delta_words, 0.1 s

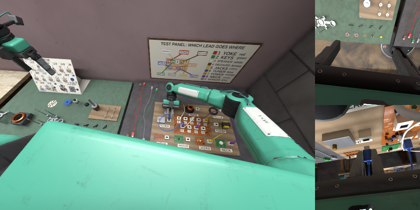R 88 690 337, -7 72 -69, 99 0 -11, 17. L -503 298 363, 0 100 0, 98 0 -20, 110. Base. Camera 765, 0 85 53, 100 0 0

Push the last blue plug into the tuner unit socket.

R right 0 close 17 L right 0 tipaway 0 B500500500
